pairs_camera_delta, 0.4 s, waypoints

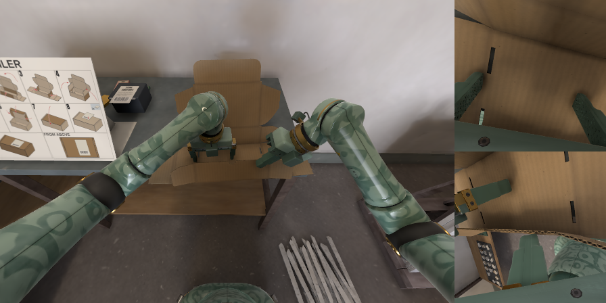R 95 32 482, -59 45 67, 81 30 50, 0. L -45 17 562, -1 52 85, 100 -7 5, 110. Base. Head 0 52. Camera 466, 0 -62 -78

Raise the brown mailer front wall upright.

R: position x=+16 y=+32 z=-19 rotation rx=+3.1 ry=-6.3 rz=+9.6 | L: position x=+0 y=+6 z=+6 rotation rx=-0.2 ry=+0.0 rz=+0.3 grip=+1 | base forward=+0 left=+0 turn_left=+0.0 | head pan=-0.1 tilt=+0.0
